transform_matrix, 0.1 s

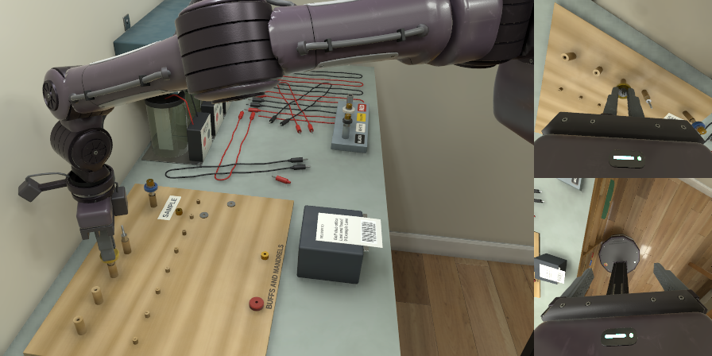R 300 -67 323, 0 0 -100, 0 -100 0, 110. L 259 703 74, 0 0 -100, 100 -6 0, 16. Base. Camera -377 631 635, 78 -25 -58, -30 -95 1
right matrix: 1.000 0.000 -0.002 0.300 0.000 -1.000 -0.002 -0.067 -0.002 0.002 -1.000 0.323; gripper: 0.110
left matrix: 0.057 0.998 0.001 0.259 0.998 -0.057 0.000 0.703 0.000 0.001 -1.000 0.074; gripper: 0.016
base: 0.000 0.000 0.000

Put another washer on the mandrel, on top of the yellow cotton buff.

right matrix: 1.000 0.000 -0.001 0.300 0.000 -1.000 -0.001 -0.067 -0.001 0.001 -1.000 0.323
left matrix: 0.057 0.998 0.002 0.259 0.998 -0.057 0.000 0.703 0.000 0.002 -1.000 0.075; gripper: 0.027
